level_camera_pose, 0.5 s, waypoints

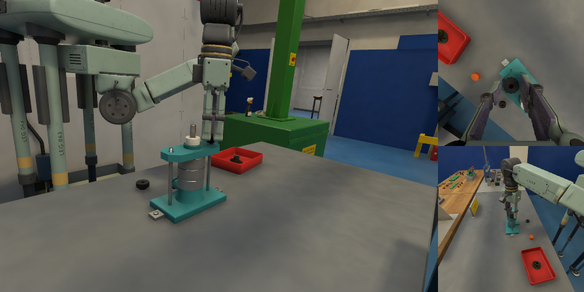R -9 110 528, 0 100 0, 10 0 -99, 37. Base. Camera 273, 2 27 96, 100 -7 0
R498528382500600500510500401037 B500500500

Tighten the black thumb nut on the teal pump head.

R498528382500600500548500413037
